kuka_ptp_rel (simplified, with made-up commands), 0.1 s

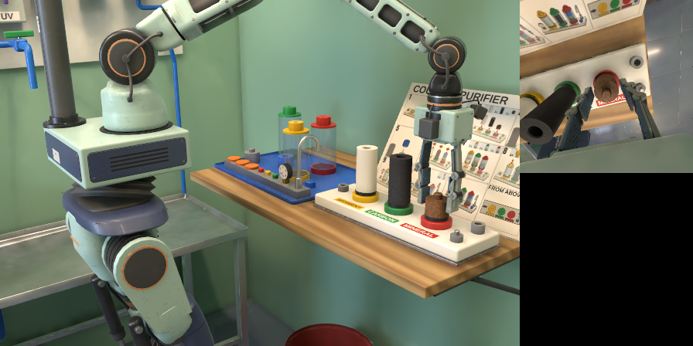R joints 27 58 -25 72 25 55 -56, 488 -407 93, -1 0 -100, 0 -100 0, 58. Torso joints 428. Base. Camera -385 -1095 479, 52 80 -29, 83 -56 -3

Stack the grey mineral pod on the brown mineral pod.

PTP_REL {A1 -0.11, A2 -0.93, A3 -0.21, A4 -0.06, A5 -0.37, A6 0.96, A7 0.22}
